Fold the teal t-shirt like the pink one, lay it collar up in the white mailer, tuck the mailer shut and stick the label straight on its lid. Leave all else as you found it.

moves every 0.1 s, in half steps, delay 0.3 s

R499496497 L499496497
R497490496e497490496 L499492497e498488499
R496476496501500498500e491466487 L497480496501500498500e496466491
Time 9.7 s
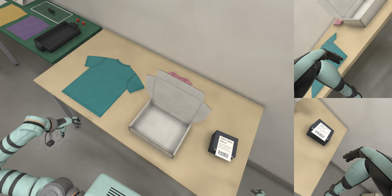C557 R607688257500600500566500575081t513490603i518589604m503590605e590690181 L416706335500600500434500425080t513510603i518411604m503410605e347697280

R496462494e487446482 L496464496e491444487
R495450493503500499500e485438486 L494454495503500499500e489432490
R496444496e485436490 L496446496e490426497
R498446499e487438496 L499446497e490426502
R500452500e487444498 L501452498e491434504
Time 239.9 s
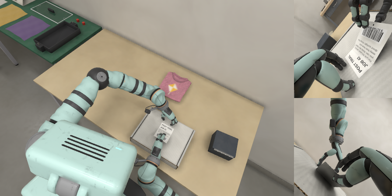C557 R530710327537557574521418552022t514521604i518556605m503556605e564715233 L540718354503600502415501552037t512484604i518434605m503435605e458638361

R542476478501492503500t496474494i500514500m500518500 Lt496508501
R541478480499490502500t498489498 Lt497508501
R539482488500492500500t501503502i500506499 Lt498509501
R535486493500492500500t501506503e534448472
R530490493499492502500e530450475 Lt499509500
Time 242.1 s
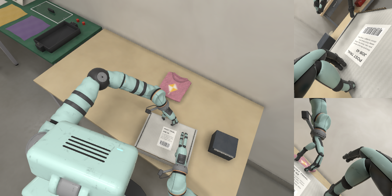C557 R551701318522558579516418556081t513490603i518588605m503589605e586688215 L541718354503600503415501552040t512487605i518434605m503435605e458638361

R519496498489500508500 L495478473500494500500t500493500
R522498495488500510500 L495482464500492500500t499492500
R527502495488500512500 L496486458501492498500t499493499
R529504496488500512500 L495490455500492500500
R529504496488500512500 L495496453500490500500t500498500
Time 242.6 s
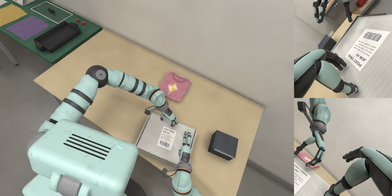C557 R555701319516566574521425563081t513490603i518588605m503589605e589682214 L540715351503600502414501550047t513494605i518434605m503435605e457634360

R530508495488500512500 L495500453500490500500
R530512493486498511500 L495504457500492500500
R530514493486498511500e508458493 L495510462500494500500
R530518493487500513500 L495514470500494500500
R528520494485500513500 L495514482
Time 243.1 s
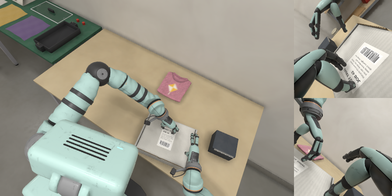C557 R563703317508576565529436571081t513490603i518588605m503589605e592672210 L539714339503600503409501542040t513487605i518434605m503435605e461624355

R525520495486500511500 L496512489
R523524494486500511500 L496512494
R521524495487498513500 L497506496
R518524495487498513500
R515526496486500511500
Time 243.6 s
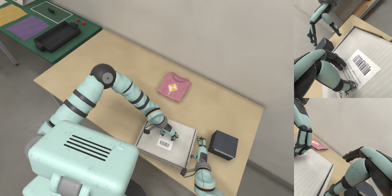C557 R571710315498584554536450579081t513490603i518588605m503589605e593663208 L538718332503600503408501539040t513487605i518434605m503435605e466622350

R510526498487500509500 Lt502500500
R504524500488500510500 L496498498
R502522501488500510500 L496492496
R500520500488500510500 L494486490
R496518500489500508500 L490482484
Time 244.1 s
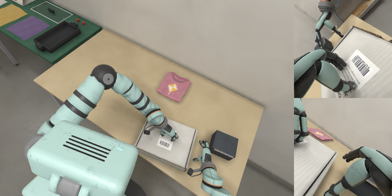C557 R576718314487589543540465585081t513490603i518588605m503589605e593660209 L538718332502600503408501539040t512487605i518434605m503435605e467622350

R495514502492500507500 L488484479
R493512501493498505500 L487490476
R493510501 L487498476
R494506504 L487502476
R493506501 L490506479
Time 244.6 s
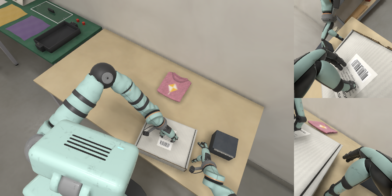C557 R576724314479591534542477588081t513490603i518588605m503589605e594660213 L537716328503600503408501539040t513487605i518434605m503435605e467618348

R491504500 L491510482
R493502501500500500500 L492512489
R495500502 L494512495
L497508496
Lt500499500
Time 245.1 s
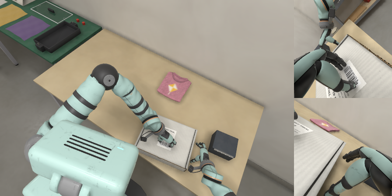C557 R575727314477592532542479588081t513490603i518588605m503589605e594662215 L535717323503600503408501539040t513487605i518434605m503435605e470616345

hold
L497504501
hold
hold
hold
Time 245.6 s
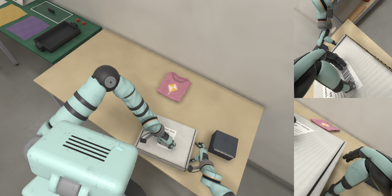C557 R574727315477592532542479588081t513490603i518588605m503589605e594662215 L534719322502600503408501539041t512488604i518434605m503435605e471617344

Lt501498500
R498496499
hold
R498496499
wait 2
L496498498i499500500
L496492498
L496492498t502498500
R496496498 Lt501500500e491508513
L496496498t500501500i501500500
Lt499501500e495510511
Le493516514
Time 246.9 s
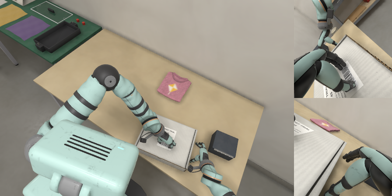C557 R575727315477592532542479588081t513490603i518588605m503589605e594662215 L534718322503600503408501539039t513486604i517434605m503435605e470616344

hold
L498496499e495512511
Le490514515
Le488520519
Le488524521
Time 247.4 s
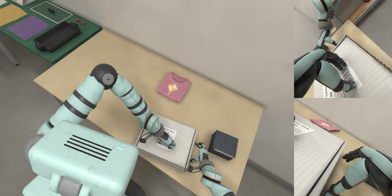C557 R574727315477592532542479588081t513490603i518588605m503589605e594662215 L534718322503600503408501539039t513487604i518434605m503435605e468618347

Le484528523
L495494497t500505500i500495500m500495500e481528524
L491486491501500498500t500511500i500490500m500489500e483514516
L487480485503502499500t500516500i500485500m500484500
L482478478505502498500t500517500i500483500m500482500
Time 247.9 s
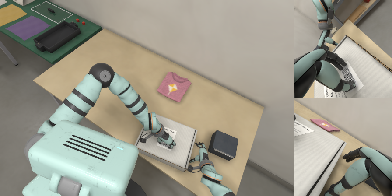C557 R574727315477592532542479588081t513490603i518588605m503589605e594662215 L534718322503600503408501539039t513487604i518434605m503435605e464624353

L477482471506502496500t500515499i500486499m500485500
L472484466506502496500
L469490463508504497500
L470496461508504497500
L470502461508504497500
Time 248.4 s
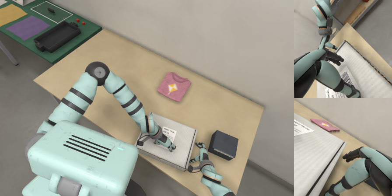C557 R574727314477592532542479588081t513490603i518588605m503589605e594662215 L531713317504600507408501540080t513507604i518414605m503414606e459626357

L471508463508504497500
L474514467508504497500
L478520471508504497500
L482526478508504497500
L486526484508502497500
